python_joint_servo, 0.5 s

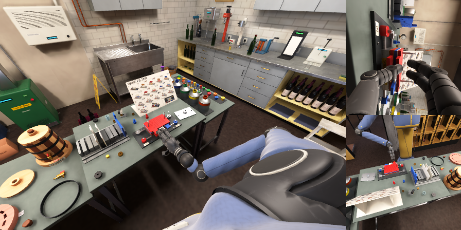R joints 24 59 -86 126 66 -24 28, 653 -246 99, 98 16 -8, 7 3 100, 8, tips 0 -13 175, 15 18 178, -15 18 178. Torso joints 794. Base. Camera 127 -49 777, 65 -36 -67, -49 -87 0
arm.servo_j([0.424, 1.023, -1.507, 2.203, 1.152, -0.422, 0.489])
arm.gripper.move(0.008)
arm.move_thumb(0.000, -0.013, 0.175)
arm.move_index(0.015, 0.018, 0.178)
arm.move_middle(-0.015, 0.018, 0.178)
torso.move(0.794)
base.move(0.000, 0.000, 0.000)

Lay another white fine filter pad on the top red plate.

arm.servo_j([0.608, 1.082, -1.490, 2.320, 0.794, -0.673, 0.524])
arm.gripper.move(0.011)
arm.move_thumb(0.000, -0.018, 0.177)
arm.move_index(0.015, 0.016, 0.178)
arm.move_middle(-0.015, 0.016, 0.178)
